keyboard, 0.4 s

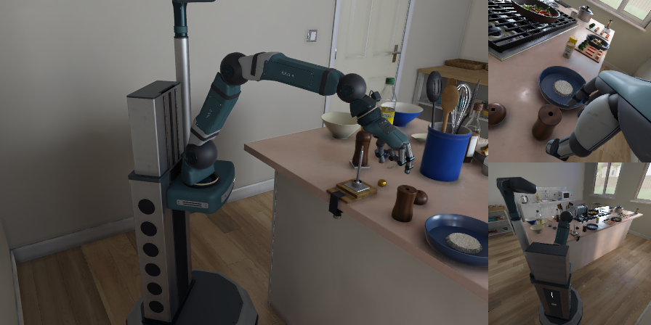R 411 421 951, 25 95 18, 58 0 -82, 42, tips 15 8 124, 15 86 126, 6 43 74. Base. Camera 578, 1 41 91, 100 -2 0

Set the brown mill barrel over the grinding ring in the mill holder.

> d28 f25 s11 q1
